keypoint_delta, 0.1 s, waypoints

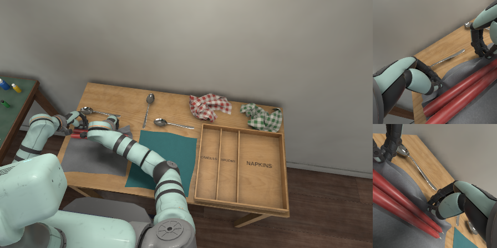R -285 956 475, 0 100 1, 13 -1 99, 0, tips 14 36 103, 19 46 104, 4 45 104. L -411 948 490, 34 94 -2, -14 3 -99, 0, tips 13 -36 103, 16 -47 105, 4 -44 104. Base. Camera 985, 3 88 47, 100 -3 0

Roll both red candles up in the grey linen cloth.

R504494492493501505493500505t503523487i497484492m500492496 L499496497501500499501501499t503475486i501518491m500507496 B500500500
